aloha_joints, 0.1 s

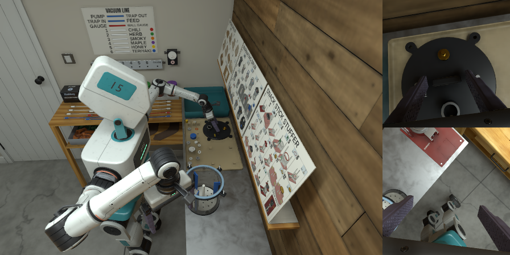R joints 162 50 -126 88 -49 115 -101, 359 -338 1294, 0 0 -100, -72 -70 0, 128. L joints 98 89 -114 90 -97 50 -164, 470 589 894, 41 9 -91, 20 -98 -1, 74. Torso joints 393. Base. Camera 481 -702 1997, -11 75 -66, 99 15 -1
[1.708, 1.549, -1.995, 1.565, -1.691, 0.865, -2.869, 0.58, 2.821, 0.878, -2.199, 1.540, -0.858, 2.010, -1.767, 1.00, 0.393, 0.000, 0.000, 0.000]

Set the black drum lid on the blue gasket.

[1.686, 1.541, -2.005, 1.556, -1.691, 0.831, -2.864, 0.58, 2.821, 0.879, -2.199, 1.540, -0.858, 2.010, -1.767, 1.00, 0.393, 0.000, 0.000, 0.000]
